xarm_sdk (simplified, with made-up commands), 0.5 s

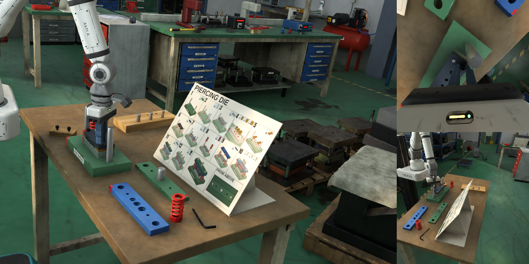R 398 -204 94, 0 0 -100, -70 -72 0, 12. Base. Camera 40 -1427 652, 47 80 -37, 88 -46 11
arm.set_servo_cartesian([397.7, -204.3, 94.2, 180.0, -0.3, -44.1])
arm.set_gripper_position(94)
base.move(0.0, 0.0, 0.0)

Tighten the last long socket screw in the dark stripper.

arm.set_servo_cartesian([397.9, -204.0, 94.1, 179.9, -0.3, -88.2])
arm.set_gripper_position(0)
base.move(-0.1, 0.0, 0.0)
